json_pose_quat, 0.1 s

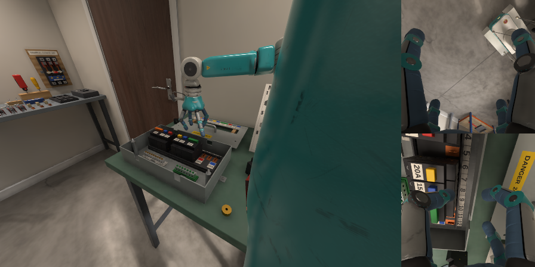R 393 -489 119, 0 0 -100, -61 -79 -1, 56, tips 0 -31 123, 32 0 123, 0 38 123, -96 0 109. L 495 218 447, 0 0 -100, 0 -100 0, 126, tips 0 73 123, 73 0 123, 0 -73 123, -73 0 123. Base. Head -60 30. Camera 124 -78 368, 43 -75 -50, -87 -50 0
{"right": {"position": [0.393, -0.489, 0.119], "rotation": [0.003, -0.946, 0.325, -0.001], "gripper": 0.056, "thumb": [0.000, -0.031, 0.123], "index": [0.032, 0.000, 0.123], "middle": [0.000, 0.038, 0.123], "ring": [-0.096, 0.000, 0.109]}, "left": {"position": [0.495, 0.218, 0.447], "rotation": [0.000, 1.000, 0.000, -0.002], "gripper": 0.126, "thumb": [0.000, 0.073, 0.123], "index": [0.073, 0.000, 0.123], "middle": [0.000, -0.073, 0.123], "ring": [-0.073, 0.000, 0.123]}, "base": [0.000, 0.000, 0.000], "head": [-1.046, 0.523]}

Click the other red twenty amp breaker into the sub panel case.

{"right": {"position": [0.391, -0.489, 0.120], "rotation": [0.003, -0.946, 0.325, -0.002], "thumb": [0.000, -0.031, 0.124], "ring": [-0.099, 0.000, 0.106]}, "left": {"position": [0.494, 0.218, 0.447], "rotation": [0.000, 1.000, 0.000, -0.001]}, "base": [-0.047, 0.000, 0.000]}
